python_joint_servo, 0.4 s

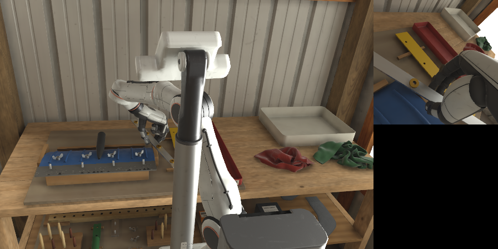R joints -29 26 82 -67 96 79, 650 172 125, 1 0 -100, 36 -93 1, 22, tips 21 48 176, 33 91 178, 9 91 178, -15 61 80, -31 60 72. Torso joints 433. Base. Camera -583 269 861, 87 -18 -47, -17 -98 6
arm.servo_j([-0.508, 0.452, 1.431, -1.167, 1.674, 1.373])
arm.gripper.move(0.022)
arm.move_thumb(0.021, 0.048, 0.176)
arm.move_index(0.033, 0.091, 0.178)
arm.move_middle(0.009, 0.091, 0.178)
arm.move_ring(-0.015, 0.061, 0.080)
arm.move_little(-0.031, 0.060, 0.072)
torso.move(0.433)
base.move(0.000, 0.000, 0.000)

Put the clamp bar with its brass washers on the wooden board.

arm.servo_j([-0.411, 0.579, 1.272, -1.211, 1.843, 1.405])
arm.gripper.move(0.008)
arm.move_thumb(0.024, 0.069, 0.169)
arm.move_index(0.032, 0.080, 0.175)
arm.move_middle(0.009, 0.081, 0.173)
arm.move_ring(-0.015, 0.061, 0.079)
arm.move_little(-0.031, 0.059, 0.072)
